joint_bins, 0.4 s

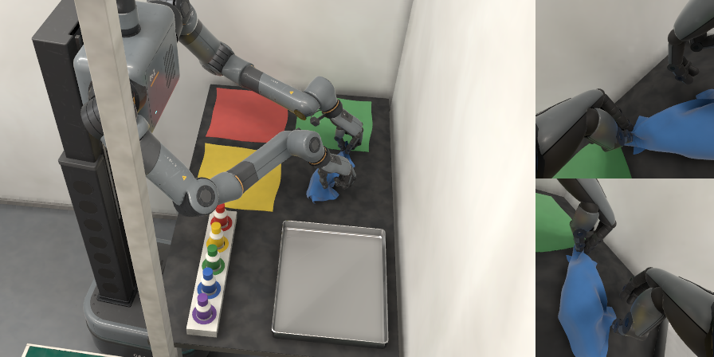R joints 40 12 -60 77 13 -59 48, 594 85 63, 1 0 -100, 92 38 0, 38, tips 17 20 124, 26 74 125, 6 74 125, -13 41 66. L joints 13 30 -25 94 14 -60 32, 608 244 56, 0 -1 -100, -100 0 0, 0, tips 15 -36 124, 24 -50 125, 6 -50 124, -14 -42 56. Torso joints 742. Base. Camera 650 -1233 1492, -13 66 -74, 98 22 2

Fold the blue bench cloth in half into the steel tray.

125 122 124 110 122 143 130 101 128 128 128 128 128 128 128 128 128 128 128 128 128 128 128 128 128 128 128 1 128 128 128 128 128 128 128 128 128 128 128 128 128 128 128 128
